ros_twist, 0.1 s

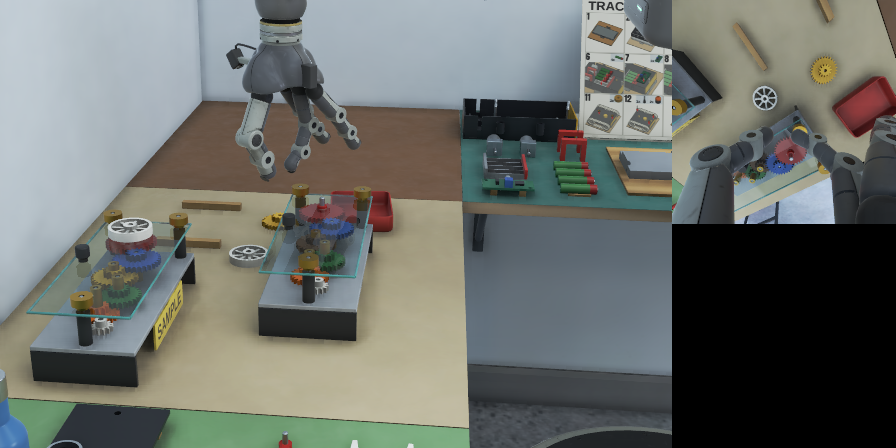R 648 101 148, 1 0 -100, -59 -81 -1, 23, tips 0 -27 175, 30 119 162, 0 20 176, -30 123 158. Base. Camera 400 1452 603, 11 -92 -37, -99 -13 1

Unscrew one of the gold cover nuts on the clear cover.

twist: {linear: {x: -0.075, y: -0.039, z: -0.030}, angular: {x: 0.00, y: -0.01, z: -1.53}}
gripper: {position: 0.032}
thumb: {thumb_x: 0.000, thumb_y: 0.000, thumb_z: 0.000}
index: {index_x: 0.000, index_y: 0.012, index_z: -0.006}
middle: {middle_x: 0.000, middle_y: 0.000, middle_z: 0.000}
ring: {ring_x: 0.000, ring_y: 0.000, ring_z: 0.000}
cmd_vel: {linear: {x: 0.000, y: 0.000}, angular: {z: 0.00}}
